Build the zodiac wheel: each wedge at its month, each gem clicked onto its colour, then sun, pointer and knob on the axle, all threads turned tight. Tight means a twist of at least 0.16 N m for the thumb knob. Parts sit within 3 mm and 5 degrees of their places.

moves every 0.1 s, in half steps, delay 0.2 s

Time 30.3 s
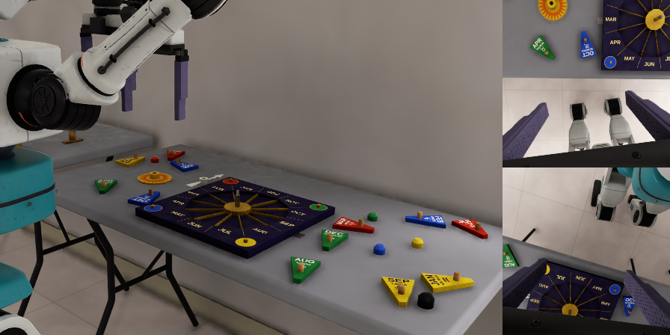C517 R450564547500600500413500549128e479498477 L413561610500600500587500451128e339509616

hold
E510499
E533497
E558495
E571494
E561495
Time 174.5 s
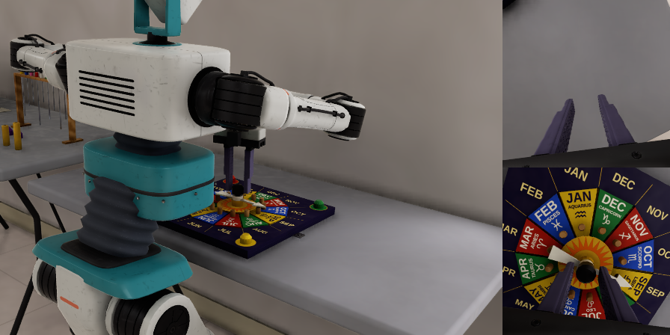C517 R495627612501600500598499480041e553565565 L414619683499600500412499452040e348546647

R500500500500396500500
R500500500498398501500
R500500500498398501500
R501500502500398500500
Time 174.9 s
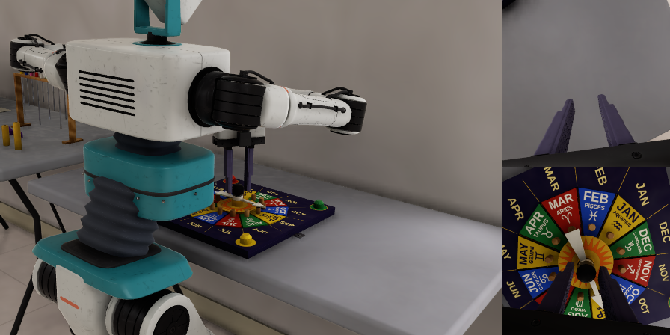C517 R495627611501600500584499554041e553562565 L414619683499600500412499452040e348547647

R500500500501396502500
R500500500500396500500
R500500500500398500500
R498500501500398500500
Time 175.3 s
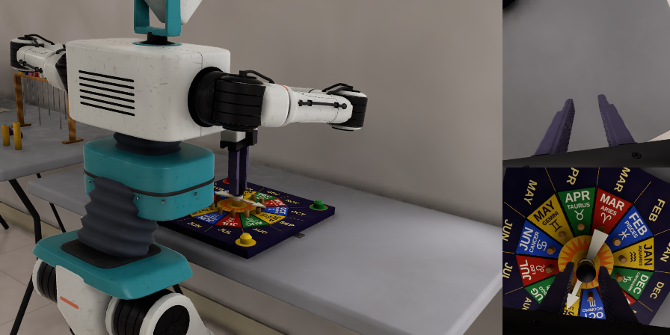C517 R495627611500600500523500597041e554560565 L414619683499600500412499452040e348546647

R500500500500396500500
R500500500500396500500
R500500500500398500500
R500500500500398500500
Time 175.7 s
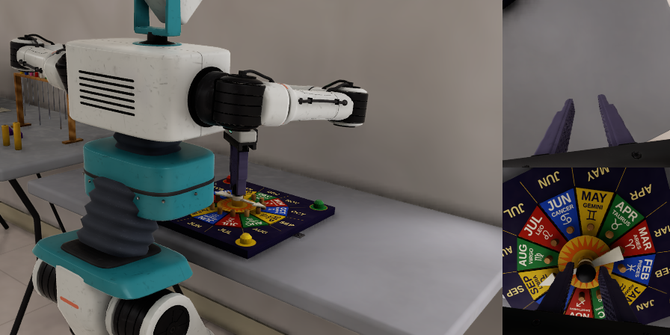C517 R495627612500600500448500585041e554558565 L414619683499600500412499452040e348546647

R500500500500396500500
R502500499500396500500
R502500499500404500460
R500500500500436500500
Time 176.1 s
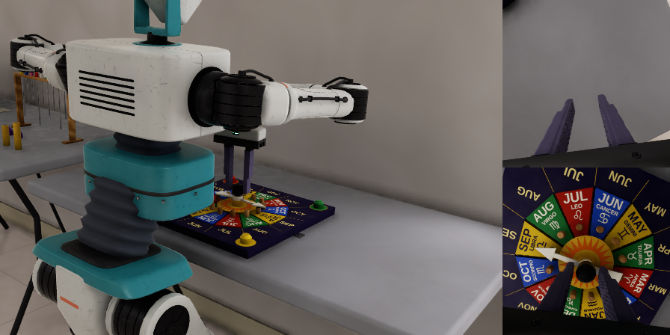C517 R495627612500600500403499525041e554556565 L414619683499600500412499452040e348546647

R498500501500472500500
hold
hold
R500500500500500500500
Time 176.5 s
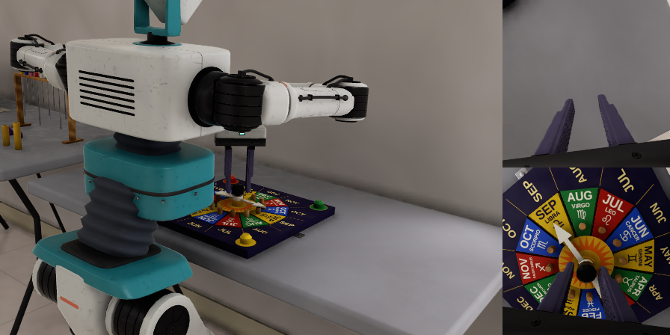C517 R495627612499600500401499486041e554556565 L414619683499600500412499452040e348546647

hold
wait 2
R500500500500544500500
R500500500500588500500
R500500500500604500500
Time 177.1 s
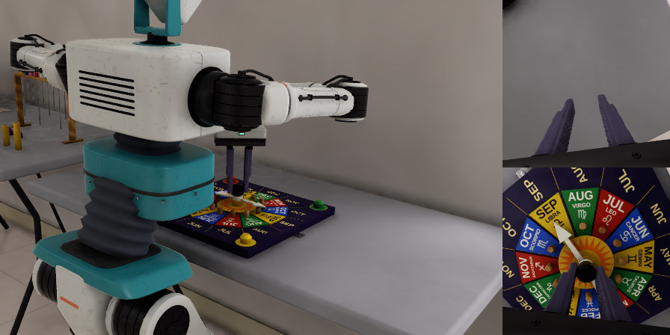C517 R495627612499600500400499498030e554556565 L414619683499600500412499452040e348546647

R500500500500604500500
R500500500500604500500
R500500500500606500500
R500500500500606500500
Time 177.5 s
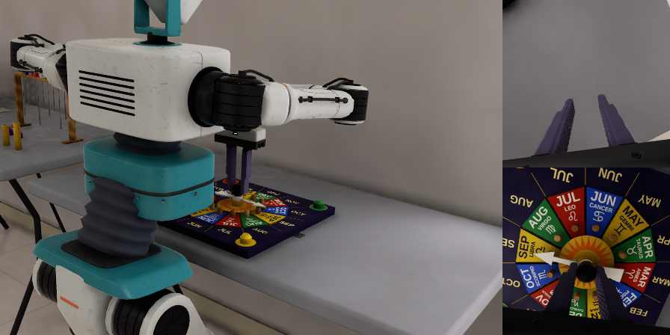C517 R495627612500600501427499569030e554558565 L414619683499600500412499452040e348546647

R500500500500606500500
R500500500500606500500
R500500500500604500500
R500500500500604500500
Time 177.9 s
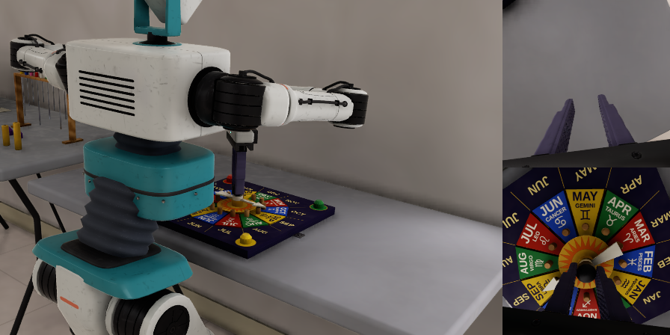C517 R495627612500600501498499600030e554560565 L414619683499600500412499452040e348546647

R500500500498606501500
R500500500498606501500
R500500500500606500500
R500500500500606500500
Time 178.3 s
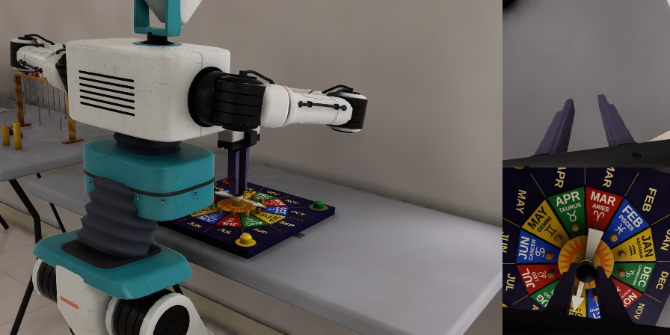C517 R495627612501600500570499572030e553562565 L414619683499600500412499452040e348547647

R500500500500604500500
R500500500500604500500
R500500500500606500500
R500500500500606500500
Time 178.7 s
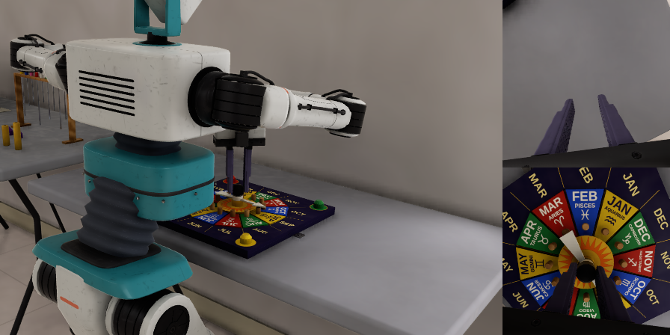C517 R495627611501600500600499502030e553565565 L414619683499600500412499452040e348546647

R500500500501606502500
R500500500500604500500
R500500500500604500500
R500500500501606502500
